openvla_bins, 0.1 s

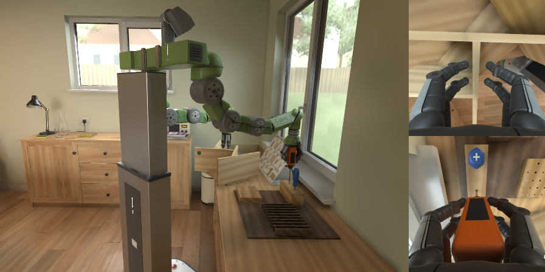R 502 140 1364, -1 98 20, -100 -1 -3, 35, tips 18 -25 145, 18 26 146, -18 26 146, -18 -25 146. L 156 70 1679, -1 98 21, -23 20 -95, 30, tips 18 23 146, 18 -23 147, -18 -23 147, -18 23 146. Base. Camera 1362, 1 -98 -20

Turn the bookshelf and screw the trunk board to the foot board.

128 125 127 128 128 128 40 128 128 128 128 128 128 128 128 128 128 128 128 128 128 128 128 128 128 61 128 128 128 128 128 128 128 128 128 128 128 128 128 128 128
